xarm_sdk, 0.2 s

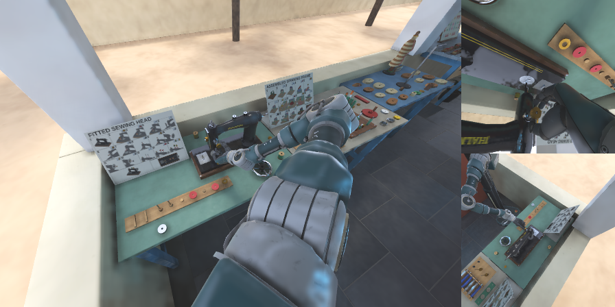R 443 -500 187, 86 -50 1, 19 31 -93, 34, tips 15 23 125, 24 71 125, 7 71 125, -10 40 66, -21 39 60. Base. Head -57 50. Camera 94 -71 795, 35 -53 -77, -84 -55 0
arm.set_servo_cartesian([443.1, -500.4, 186.9, -89.6, 21.3, -120.0])
arm.set_gripper_position(297)
arm.move_thumb(15.0, 22.5, 124.6)
arm.move_index(24.0, 71.0, 125.3)
arm.move_middle(6.7, 71.2, 125.0)
arm.move_ring(-10.1, 40.0, 66.0)
arm.move_little(-21.5, 39.4, 59.7)
base.move(0.0, 0.0, 0.0)
head.move(-56.7, 50.1)

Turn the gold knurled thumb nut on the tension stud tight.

arm.set_servo_cartesian([442.8, -499.8, 186.2, -89.5, 3.9, -120.0])
arm.set_gripper_position(294)
arm.move_thumb(15.1, 22.6, 124.6)
arm.move_middle(6.7, 71.2, 124.9)
arm.move_ring(-10.1, 39.9, 66.0)
arm.move_little(-21.3, 39.5, 59.8)
base.move(0.1, -0.2, 0.0)
